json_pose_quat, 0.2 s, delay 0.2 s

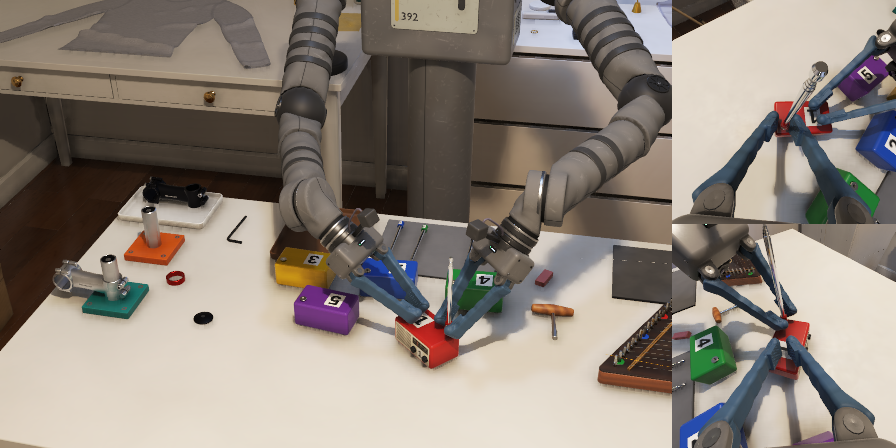R 706 99 68, 23 79 -56, 96 -28 0, 9. L 729 161 69, 41 -50 -77, -77 -64 0, 18. Camera 1902 357 1002, -81 -26 -53, -29 96 -4
{"right": {"position": [0.706, 0.099, 0.068], "rotation": [0.281, -0.708, -0.529, -0.375], "gripper": 0.009}, "left": {"position": [0.729, 0.161, 0.069], "rotation": [0.146, 0.850, -0.401, 0.310], "gripper": 0.018}}

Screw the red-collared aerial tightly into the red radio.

{"right": {"position": [0.706, 0.099, 0.055], "rotation": [0.278, -0.710, -0.530, -0.371]}, "left": {"position": [0.723, 0.164, 0.070], "rotation": [0.146, 0.849, -0.402, 0.309], "gripper": 0.015}}
